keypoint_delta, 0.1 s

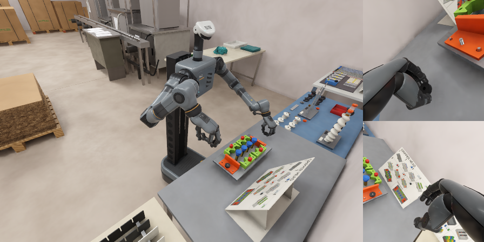R 115 487 510, 1 100 0, 88 -1 -48, 42, tips 17 18 123, 26 76 125, 6 76 125, -13 40 67. L 663 841 966, 1 100 -1, -57 1 82, 22, tips 16 -25 123, 25 -64 125, 6 -62 124, -13 -40 60. Base. Camera 898, 1 61 79, 100 -2 0

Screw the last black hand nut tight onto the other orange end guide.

R500500500504499498496500503t500500500i500500500m500500500r500500500 L498490497507499488491499513t503481495i499512497m500507497r500499497 B500500500
